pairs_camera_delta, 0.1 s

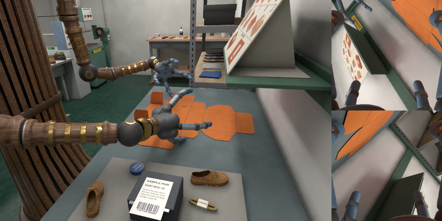R 82 22 832, 68 -17 71, 9 -95 -31, 189, tips 0 -104 179, 104 0 179, 0 105 179, -104 0 179. L 49 -171 1156, 46 51 -73, -7 84 54, 189, tips 0 105 179, 104 0 179, 0 -104 179, -105 0 179. Base. Camera 500, -4 -90 -44

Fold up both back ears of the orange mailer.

R: position x=+0 y=+1 z=+1 rotation rx=-0.1 ry=-0.1 rz=+0.0 grip=+7 thumb thumb_x=+0 thumb_y=-8 thumb_z=-3 index index_x=+0 index_y=+0 index_z=+0 middle middle_x=+0 middle_y=+0 middle_z=+0 ring ring_x=+0 ring_y=+0 ring_z=+0 | L: position x=+3 y=+5 z=-5 rotation rx=-0.7 ry=-0.2 rz=+0.6 grip=+1 thumb thumb_x=+0 thumb_y=+0 thumb_z=+0 index index_x=+0 index_y=+0 index_z=+0 middle middle_x=+0 middle_y=+0 middle_z=+0 ring ring_x=+0 ring_y=+0 ring_z=+0 | base forward=+0 left=+0 turn_left=+0.0
